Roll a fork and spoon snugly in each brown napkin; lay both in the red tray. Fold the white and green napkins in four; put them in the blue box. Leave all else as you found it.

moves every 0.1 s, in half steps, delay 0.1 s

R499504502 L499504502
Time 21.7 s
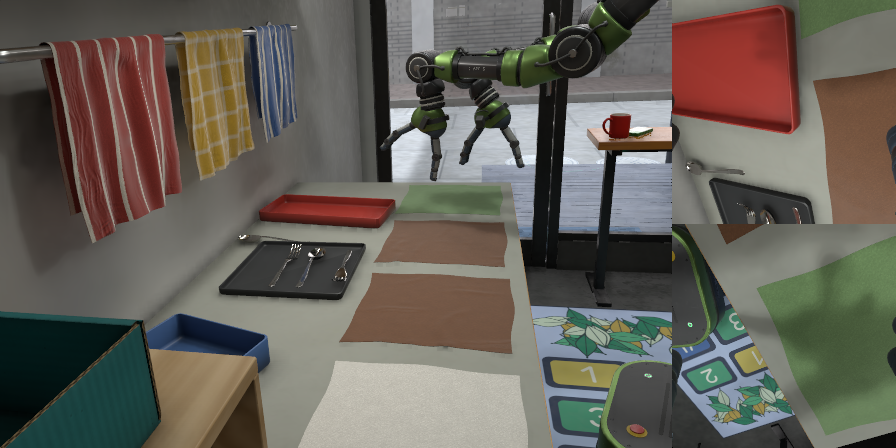C519 R596596622500600500416500554126t500425646i512574647m488574647e664517627 L542590615459588526574548453126t500575645i512426647m488426647e624527564

B500503502
R499502502 B498510506
B496520512
B495529519
B494538524
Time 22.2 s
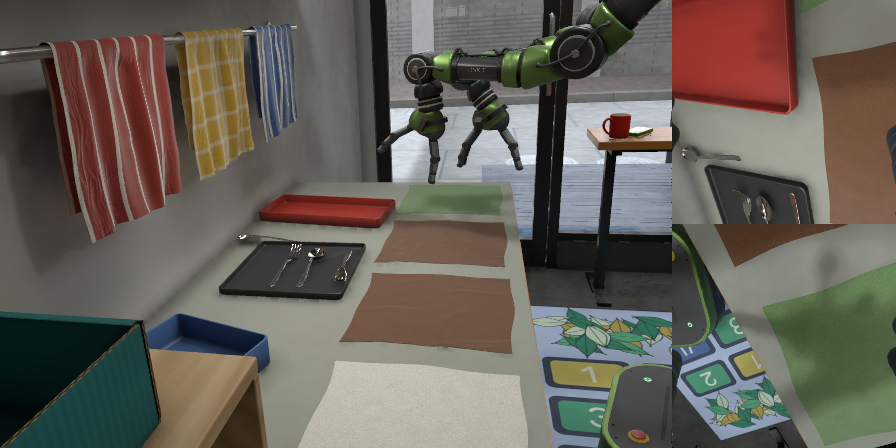C519 R592596613500600500414500551126t500425646i512574647m488574647e661517622 L539590605459588524575548455126t500575645i512426647m488426647e623527558

B492545529
R514496505 L512492505 B490551532
B489555535
B488557537
R511496504 B488558537
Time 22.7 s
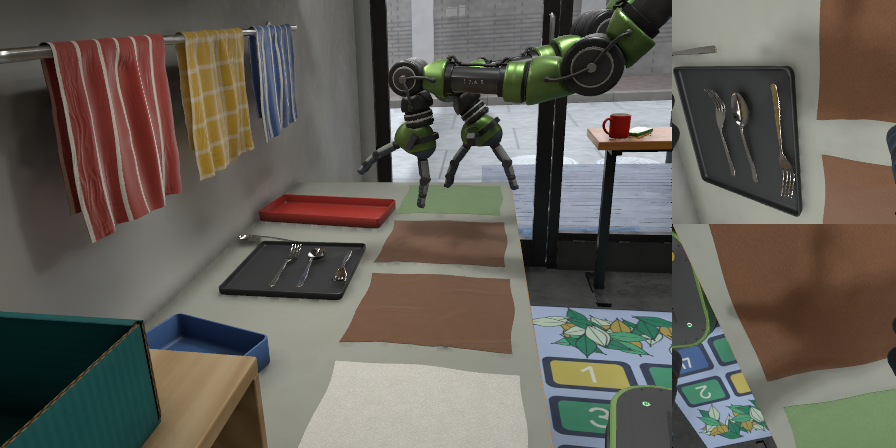C519 R577596571500600500409500541126t500425646i512574647m488574647e648520591 L526590556456588520580548464126t500575645i512426647m488426647e617529522

B489557537
R504500501500500498500 B490555535
B490550532
B491544528
R510496508 B493536524
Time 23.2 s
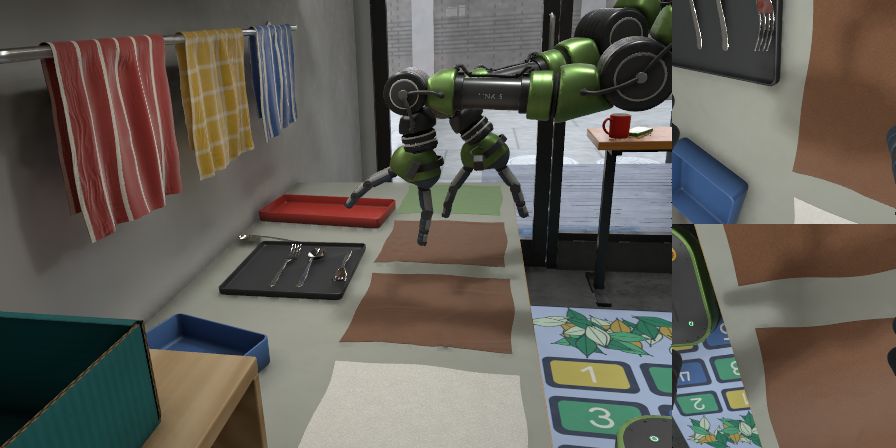C519 R567597522501600500404501528126t500425646i512574647m488574647e635520551 L518591500454588514584548476126t500575645i512426647m488426647e613528479

B495528519
B497518512
B499508506
hold
R502496489500500502500
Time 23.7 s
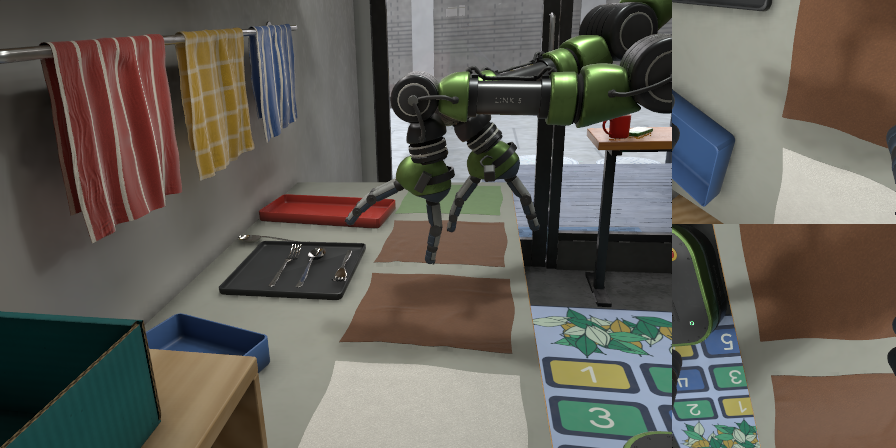C519 R567597506501600500403501524126t500425646i512574647m488574647e629517531 L518591482453588511585548479126t500575645i512426647m488426647e613528459

hold
hold
hold
hold
hold
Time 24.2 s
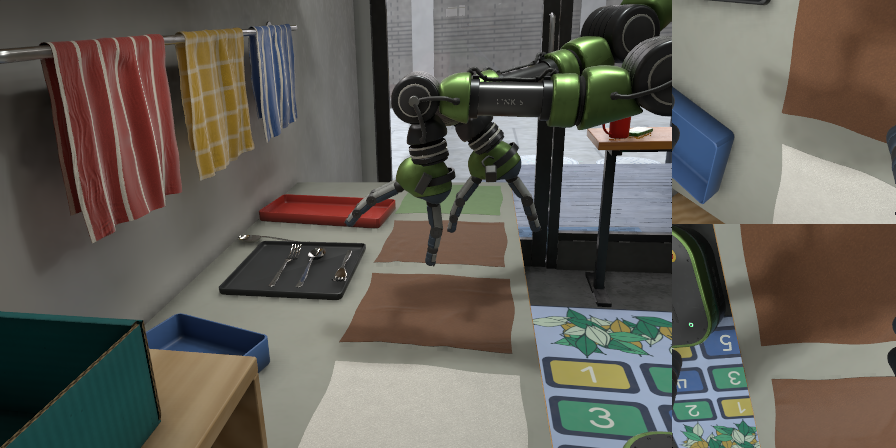C519 R566596504500600500403500523126t500425646i512574647m488574647e630518530 L518591480453588511585548480126t500575645i512426647m488426647e613528458

hold
hold
hold
R500508510498488509500t500501500i500499500m500499500 L503496505497514505500t500498500i500502500m500502500
R494518520493474516500t500503501i500498501m500498501 L502498510494526508500t500496501i500503501m500503501
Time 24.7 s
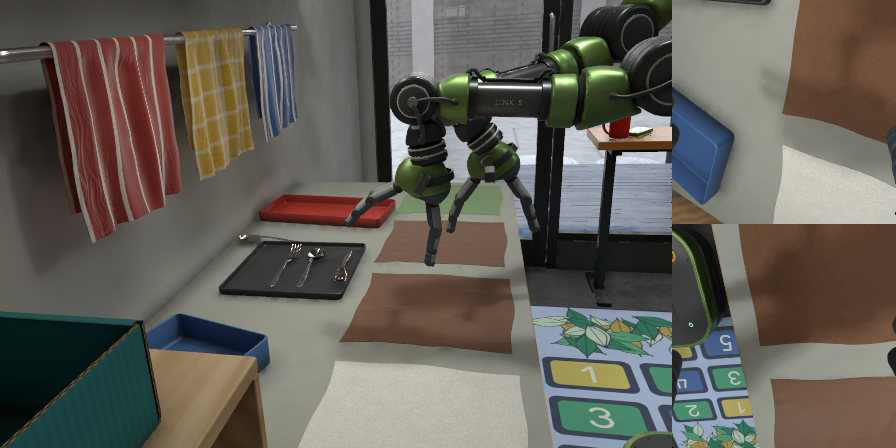C519 R566596504500600500403500523126t500425646i512574647m488574647e630518531 L518591480453588511585548479126t500575645i512426647m488426647e613528458

R492524527493464522500t500511504i500491503m500491503 L503498512492536510500t500489504i500509503m500509503
R493526530493460524500t500504500i500496500m500496500 L505498511490540511500t500496500i500503500m500503500
R497524530493458524500 L505498511490542511500t500494502i500505502m500505502
R499520529495458522500t500499497i500500498m500500498 L507498511490542511500t500503497i500499498m500499498
R503518530496458519500t500501499i500498499m500498499 L509498510488542509500t500500498i500501498m500501498
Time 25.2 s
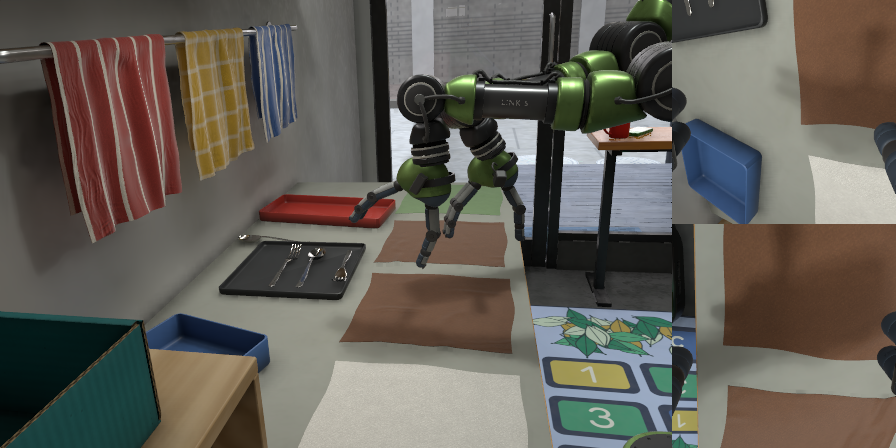C519 R564602509486599493401485498120t500431646i512568648m488568648e636525533 L518591482451585519573552456117t500567647i512432648m488432648e616530458

R505516532498456519500t500505501i500496501m500496501 L511498510487540507500t500500498i500501498m500501498
R510514533500456518500t500503500i500498500m500498500 L510498508485540508500t500497499i500503499m500503499
R514512534502456516500t500505501i500497501m500497501 L512498507485540508500t500495501i500503501m500503501
R518510535503456514500t500513502i500491502m500491502 L514500505485542506500t500486502i500511502m500511502
R522508534503456512500t500503499i500497499m500497499 L515498503484542504500t500497500i500502500m500502500
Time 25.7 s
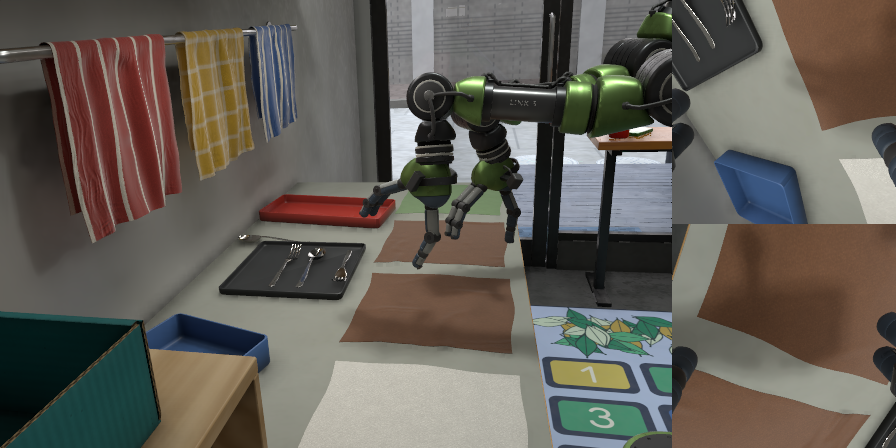C519 R565605516477596486409473468112t500436646i512564648m488564648e645533537 L519591484453585525554550432112t500565646i512436647m488436647e619533459

R525506535505456511500t500501499 L517498502484542504500t500494501i500505501m500505501
R527506537507456511500t500499498i500501498m500501498 L517498502482540504500t500502499i500499499m500499499
R532504538508456508500i500498499m500498499 L518500500482540502500t500500499i500502499m500502499
R534502541510456506500t500504500i500497500m500497500 L518500498480540503500t500499499
R539500542511456504500t500502500 L519498495480540501500t500498499i500503499m500503499
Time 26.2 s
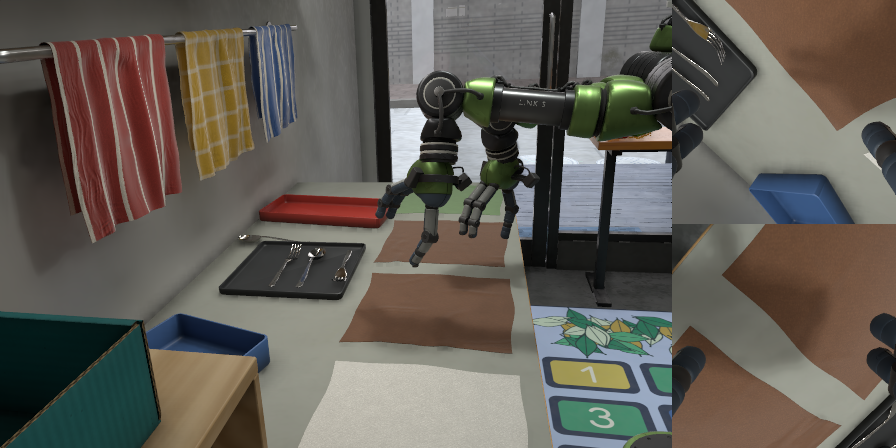C519 R569606522475595482424469442103t500441646i512560647m488560647e654540540 L522591485459587528532542415101t500559646i512441647m488441647e623535459

R541498544513456503500t500504501i500497501m500497501 L519498495480540501500t500496500i500503500m500503500
R546496545513456501500t500513501i500490501m500490501 L521498493477538499500t500487501i500510501m500510501
R548494546514456499500t500504500i500496500m500496500 L520498491477538499500t500498500i500501500m500501500
R550492548516458496500i500497499m500497499 L522498489477538499500t500493500i500506500m500506500
R553490549518458496500t500500499i500500499m500500499 L522498487477538497500t500500499i500502499m500502499
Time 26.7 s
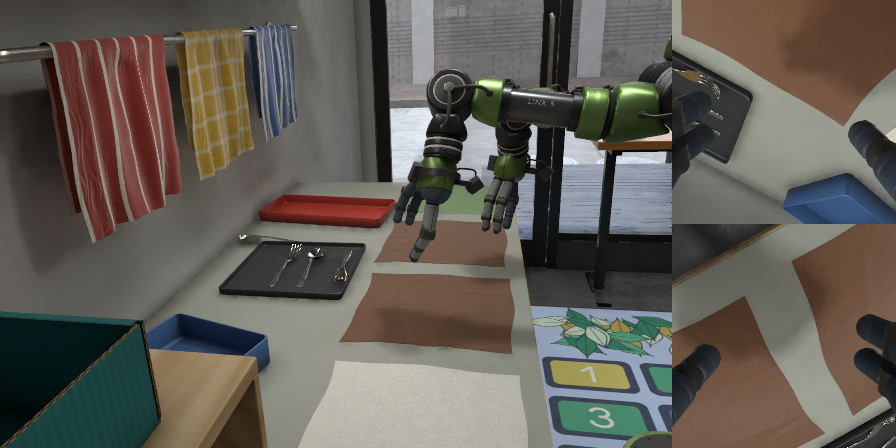C519 R578606532480596483450475417086t500450646i512552647m488552647e665546543 L526591483467591525503527404086t500551646i512447647m488447647e626538459

R555488551517460494500t500509499i500494500m500494500 L521496485475538498500t500497500i500502500m500502500
R558486554519460493500t500503500i500495500m500495500 L521494483475538498500t500490499i500507500m500507500
R560482556520462491500t500504500i500495500m500495500 L522494480472536496500t500498500i500502500m500502500
R563480557522462489500t500508500i500491500m500491500 L522494478472536496500t500494500i500506500m500506500
R565476559522464487500t500501500i500499500m500499500 L521492476472534494500t500501500i500501500m500501500
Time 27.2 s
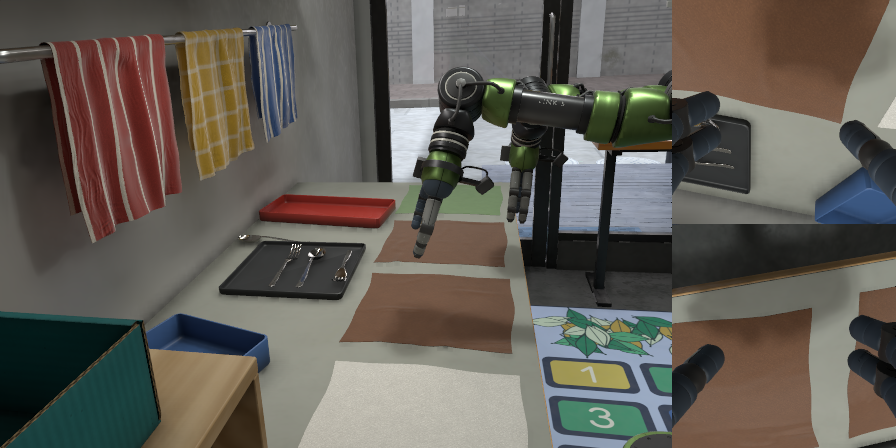C519 R590603543489599491475488404077t500453646i512548647m488548647e676550546 L531591479475596516477510403075t500545645i512453647m488453647e630540459

R564476555522466487500t500504500i500497500m500497500 L519492477472532494500t500502500i500502500m500502500
R547480540516476490500t500496500i500502500m500502500 L515494484481524496500
Ri500501500m500501500 L510496491t500502500
hold
hold
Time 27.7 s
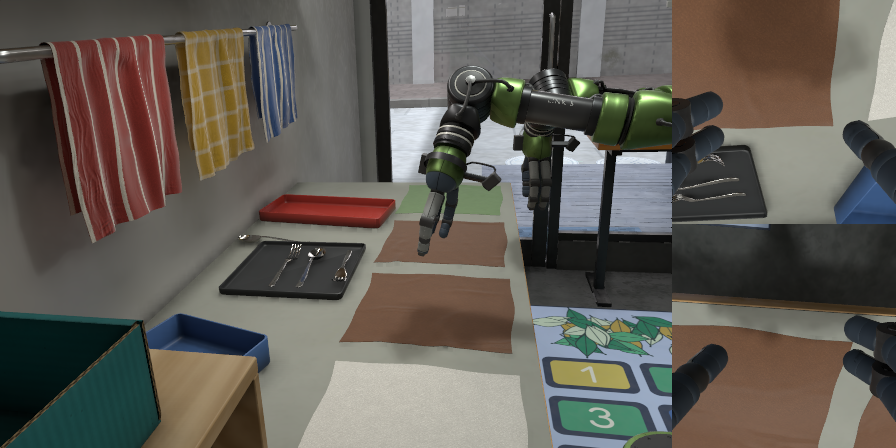C519 R600600552497600500493500400073t500455646i512545647m488545647e685552548 L534590476480598506460497408075t500546646i512455647m488455647e633541459

hold
hold
hold
R504498499 L504496501
R506498499
hold
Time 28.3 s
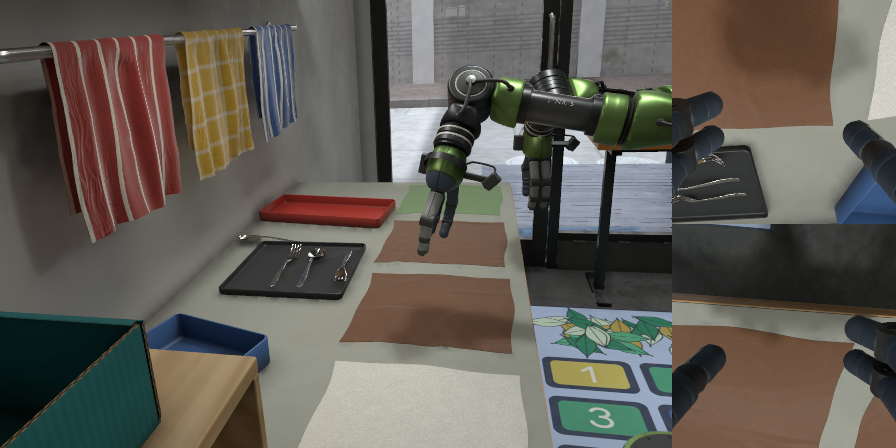C519 R600600552497600501493501400074t500454646i512545647m488545647e686552548 L534590476480598506460497409075t500546646i512455647m488455647e633542458

hold
hold
R484504504501502504500 L514508509499514494500
R467510508501504506500t500504500i500497500m500497500 L527516518499526488500t500495500i500504500m500504500
R453512511502504510500t500503500 L539522526499538486500t500497500i500503500m500503500
R449512512502506510500t500506500i500496500m500496500 L541524525500542484500t500495500i500504500m500504500
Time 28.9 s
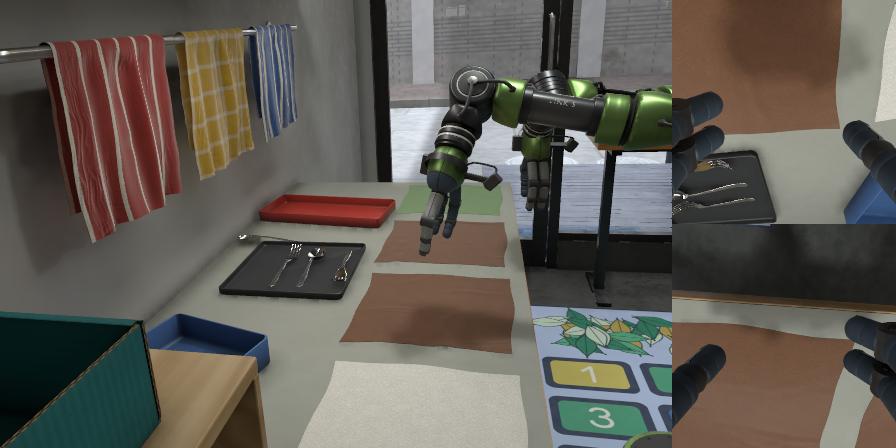C519 R598600552496600501492501400074t500454646i512545647m488545647e684551548 L535591477483598506454498411074t500546646i512455647m488455647e634542458

R449512512503506512500t500514498i500489499m500489499 L541524525501542485500t500486498i500511499m500511499
R451510512503506512500t500505500i500495500m500495500 L540522523501542485500t500495500i500505500m500505500
R451510512503506512500t500502500i500498500m500498500 L540522521499542488500i500502500m500502500
R451510512502504510500t500505500i500495500m500495500 L540520521499544488500t500495500i500505500m500505500
R452510513502504510500t500500501i500498500m500498500 L538518520500544490500t500499500i500503500m500503500
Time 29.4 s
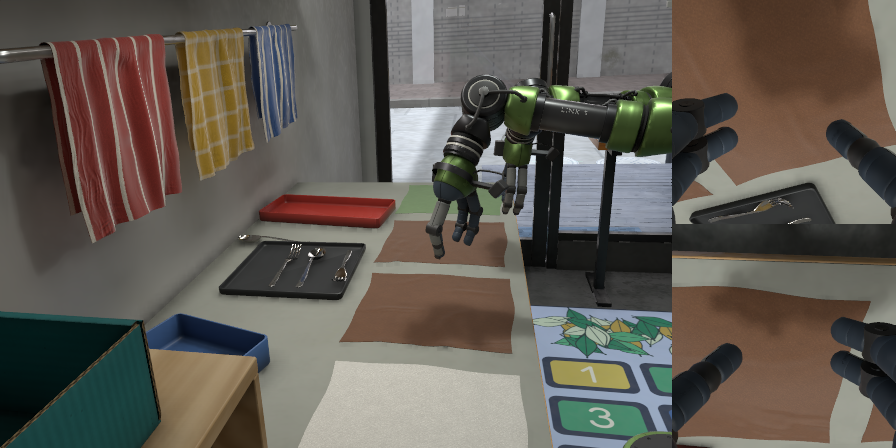C519 R587603555488599503488502401056t500464645i512537647m488537647e677550547 L544596482496600509430504429056t500536645i512463646m488463646e639544457

R452508513502504510500t500502500i500496500m500496500 L538518520498544490500t500495500
R452508513501506512500t500502500i500498500m500498500 L535518516498542492500t500499500i500502500m500502500
R452506513501506512500i500496500m500496500 L535516516498542492500t500495500i500503500m500503500
R454506515501506512500t500505499 L534516515499542494500t500498500
R454506515502506510500t500503500i500497500m500497500 L532514515499542496500t500496500i500503500m500503500
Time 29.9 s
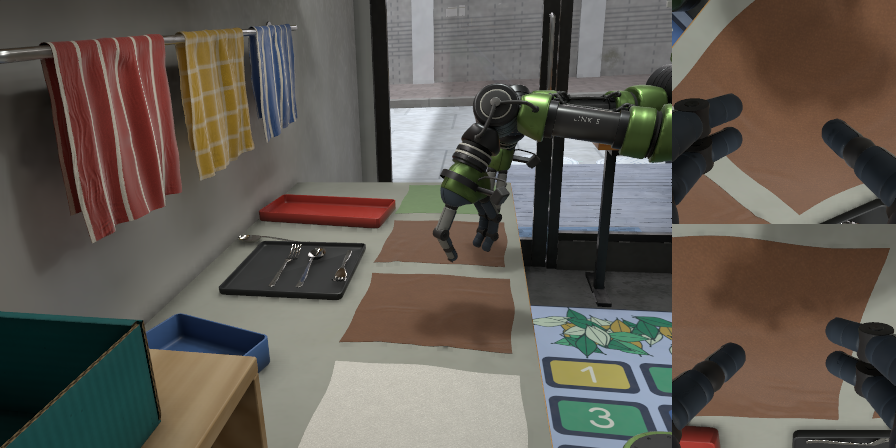C519 R576605558482598505484502401049t500467645i512533647m488533647e670548547 L551600486506600507412508454048t500532645i512467646m488467646e644546456

R456506514502504510500t500504500i500497500m500497500 L530514513499542496500t500488497i500509498m500509498
R456504513500504510500t500509498i500493499m500493499 L529514512497542497500t500496500i500505500m500505500
R456504514500504510500t500501500i500499500m500499500 L527512512498542499500i500504500m500504500
R456504514501506512500t500507499i500494499m500494499 L527512512498540500500t500498500i500502500m500502500
R456502514501506512500t500500501i500498500m500498500 L526512512499540502500t500490497i500508498m500508498
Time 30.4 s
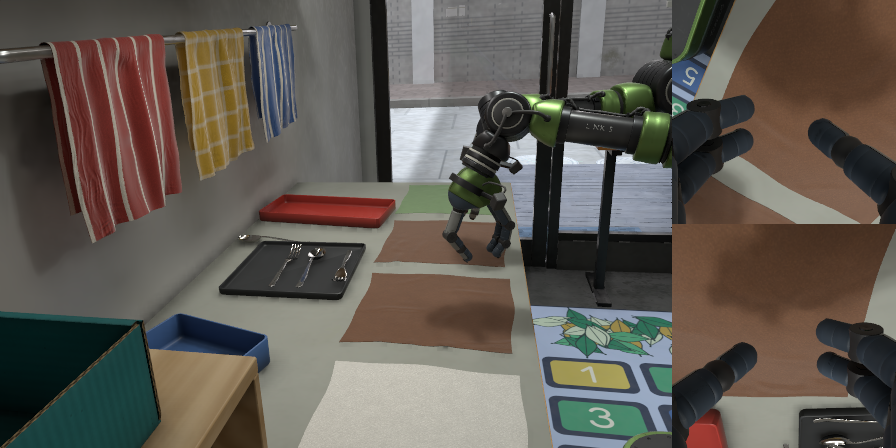C519 R567607561475597506481502402035t500475644i512527646m488527646e663545547 L557603489510599503402511482034t500525645i512473646m488473646e648548455

R458502514500504510500t500503500i500497500m500497500 L525510511499540502500t500497501i500504501m500504501
R458500514500504510500t500511497i500491498m500491498 L523510509499540502500i500503501m500503501
R462502513500504510500t500501500i500500501m500500501 L521508509499538502500t500502501i500499501m500499501
R474500510t500507498i500494499m500494499 L514506507499526502500t500494498i500505499m500505499
Rt500495502i500501501m500501501 Lt500501500i500501500m500501500
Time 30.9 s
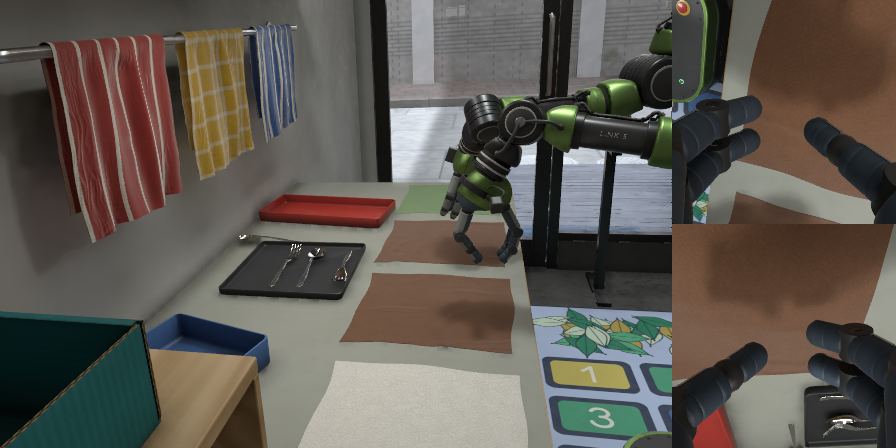C519 R557607564468595508477500403022t500482643i512521645m488521645e656542547 L562606491509600499401509511026t500521645i512478646m488478646e653550453

Lt500502501
Rt500495502
hold
hold
B502500500
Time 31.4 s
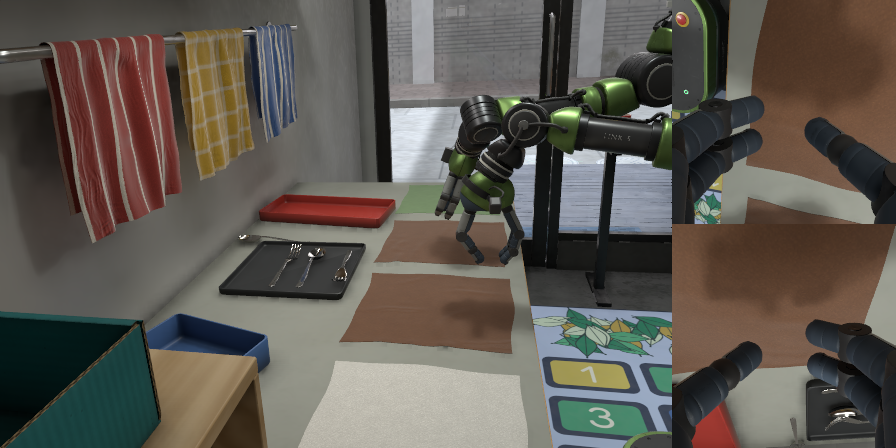C519 R555608565467594508477500403028t500477645i512522646m488522646e655541548 L563606491508600498402509516025t500522645i512479646m488479646e654550453

B508500500
B516500500
B524500500
B532499500
B539499500
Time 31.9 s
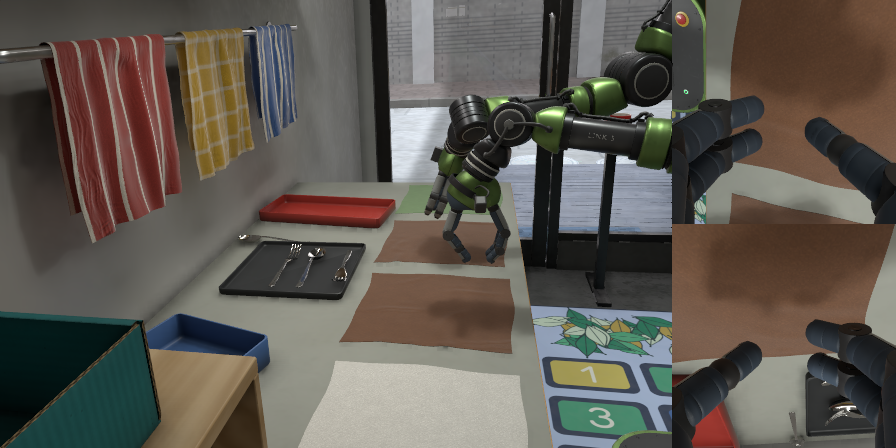C519 R550607566466594508477500403028t500477645i512522646m488522646e649541549 L557606493508600498402508516025t500522645i512479646m488479646e647550454

B545500500
B549500500
B551499500
B552499500
B553500500
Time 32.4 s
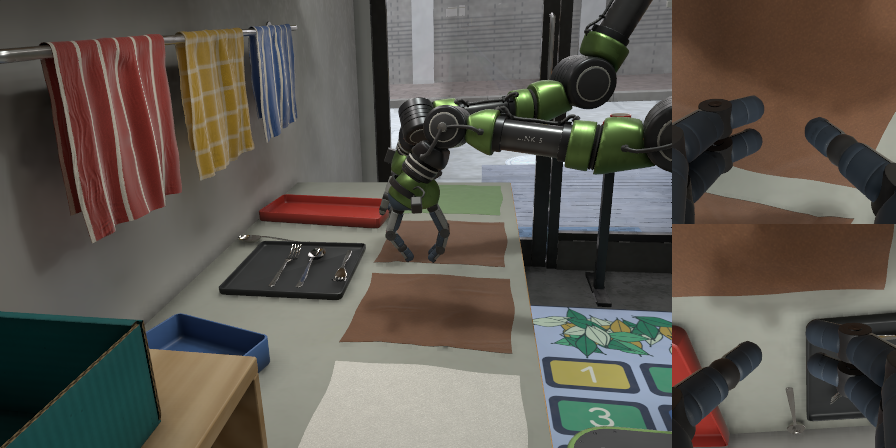C519 R522608573467594508477500403028t500477645i512522646m488522646e625541555 L529606499508600498402509516025t500522645i512479646m488479646e623550461

B552500500
B549499500
B545499500
B540500500
B534500500
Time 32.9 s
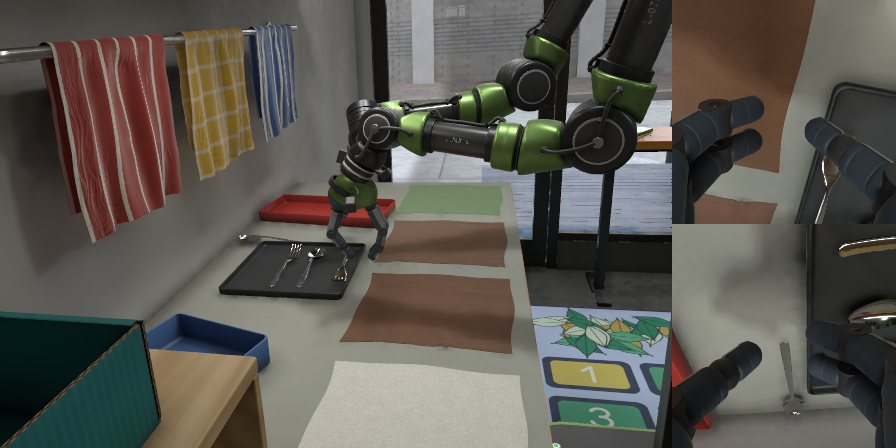C519 R496608580467594508477500403028t500477645i512522646m488522646e598541562 L503606506509600498402509516025t500522645i512479646m488479646e597550467

B527499500
B519500500
B510500500
R504496499
hold
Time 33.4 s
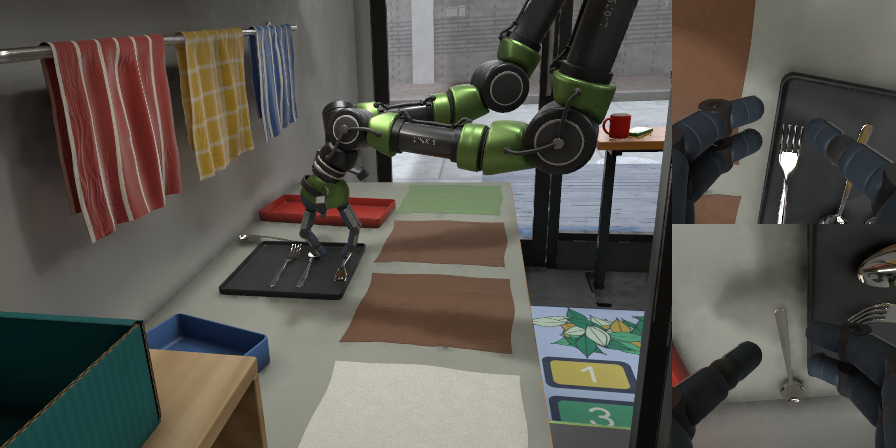C519 R485608582467594508477500403028t500477645i512522646m488522646e586542565 L492606509509600498402509516025t500522645i512479646m488479646e585550470

hold
hold
hold
hold
hold
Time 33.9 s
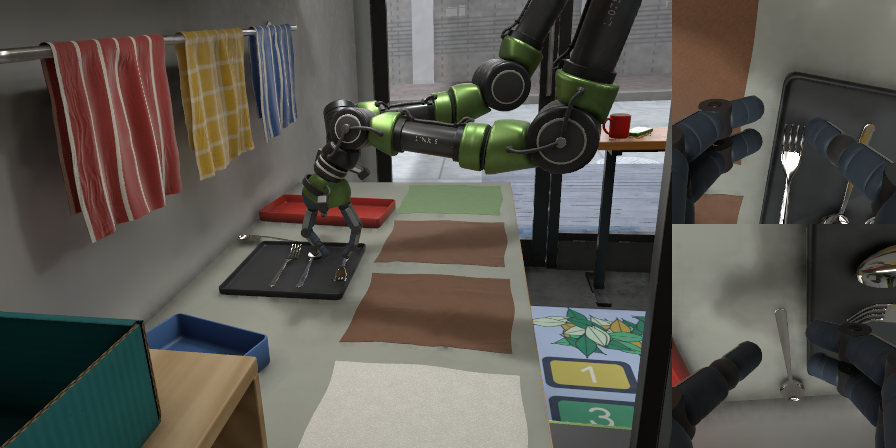C519 R486607582467594508477500403028t500477645i512522646m488522646e585541565 L493606509508600498402509516025t500522645i512479646m488479646e584550470

hold
hold
R502496500
L500498500
Re496508501 L500498500e496508501
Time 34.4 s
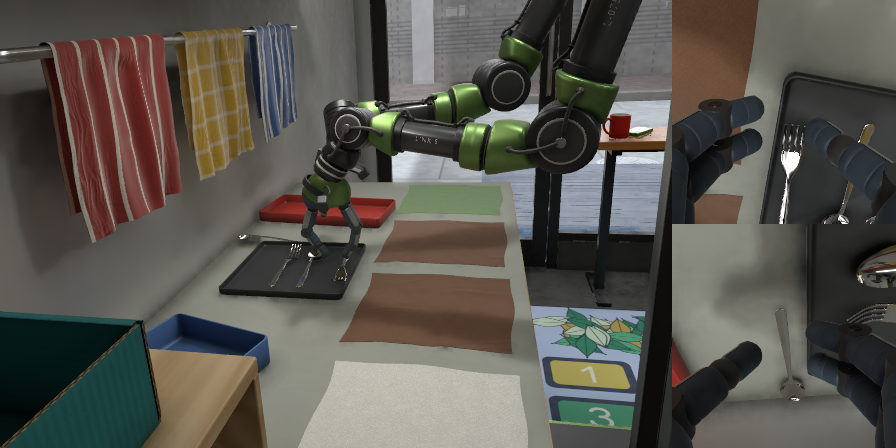C519 R486607582467594508477500403028t500477645i512522646m488522646e585541565 L493606509508600498402509516025t500522645i512479646m488479646e584550470

Re500516500 Le496516501
Re500524500 Le496522501
Re502528500 Le496526501
Re500532500 Le495530503
Re500538500 L502496500e493536504
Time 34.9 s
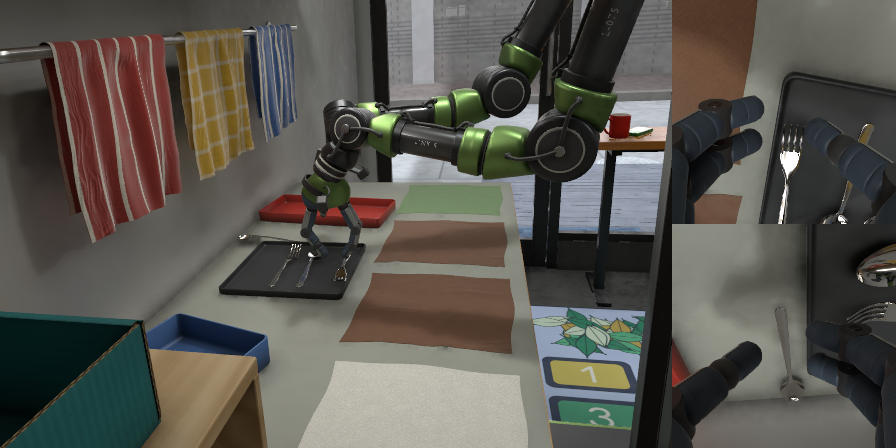C519 R485607582467594508477500403028t500477645i512522646m488522646e586545565 L493606509508600498402508516025t500522645i512479646m488479646e584553470

Re500542500 Le493540504
Re498546500 Le491544504
R502496500e498550500 Le489548505
Re496552501 Le489550505
Re496552501 Le487550505
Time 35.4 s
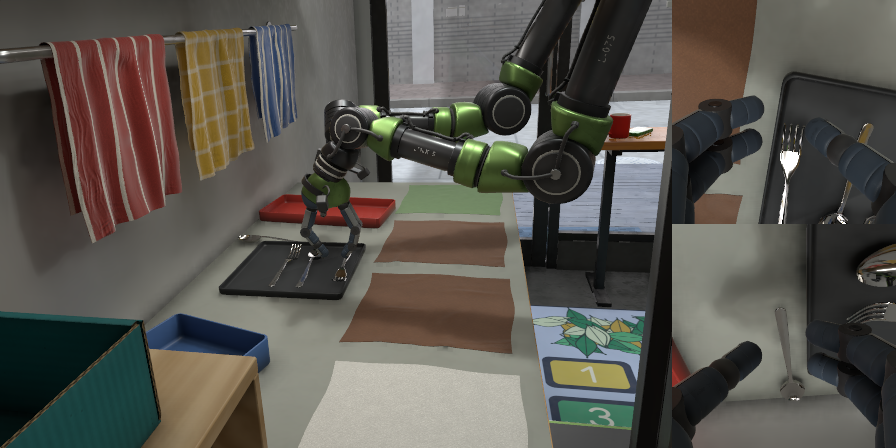C519 R485607582467594508477500403028t500477645i512522646m488522646e586554565 L493606509508600498402508516025t500522645i512479646m488479646e583562471

Re494550499 Le485550508
Re492550500 Le485550508
Re492550500 Le483550508
Re490550500 Le481550508
Re490550500 Le481548508
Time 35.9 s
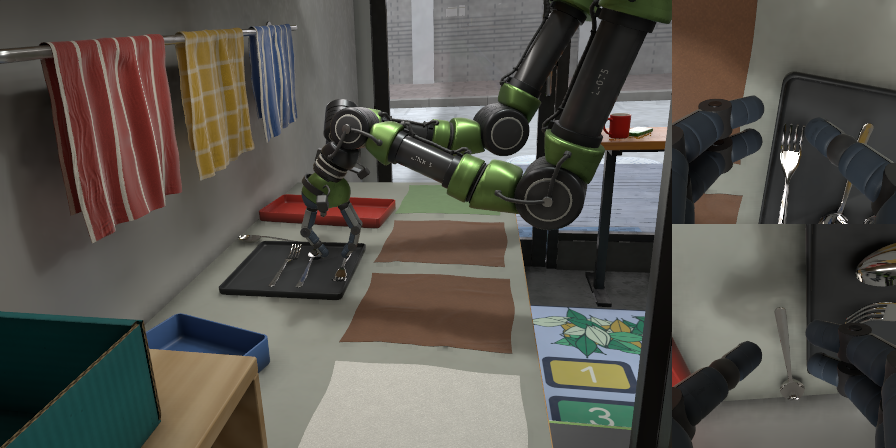C519 R485607582467594508477500403028t500477645i512522646m488522646e586565565 L493606509508600498402508516025t500522645i512479646m488479646e581572472

Re488548501 Le480548509
Re487548499 Le480548509
R502500500e485548499 Le478548509
R502500500e485544499 L502500500e478544509
Re485538499 Le480538509
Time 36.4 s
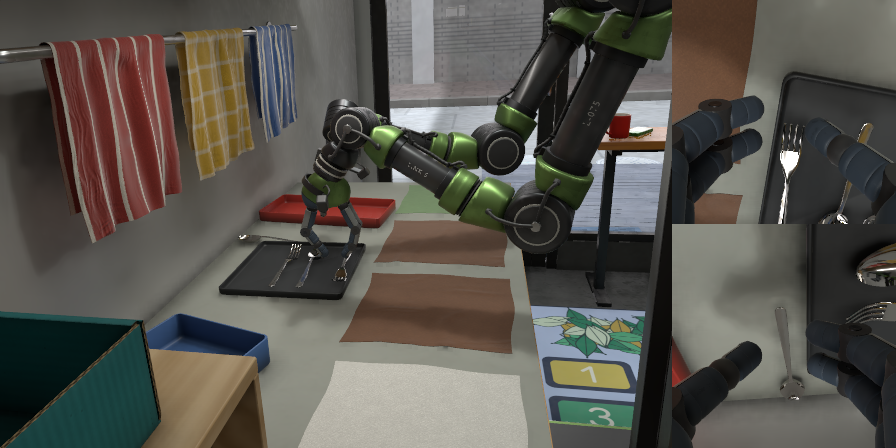C519 R485607582467594508477500403028t500477645i512522646m488522646e584575565 L493606509508600498402508516025t500522645i512479646m488479646e578583473

Re488532501 Le481532508
Re490526500 Le483526508
Re490522500 L502500501e487522505
R502500501 Le489516505
hold
